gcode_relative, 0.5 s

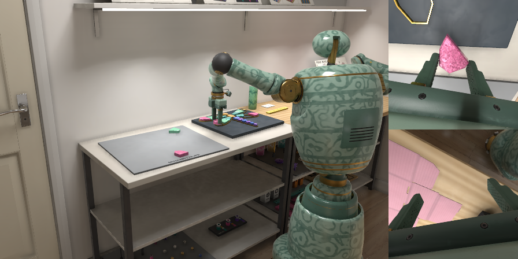R 399 -401 152, 0 0 -100, -87 49 0, 110. L 410 449 79, -1 0 -100, -98 -19 1, 47. Base. Camera -1265 1078 638, 91 -27 -32, -29 -96 0

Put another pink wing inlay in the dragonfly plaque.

T2 G91 G1 X65.7 Y-39.6 Z-8.2 A0.0 B0.0 C33.4 S43.5
M100 (base) -0.1 0.1 0.0
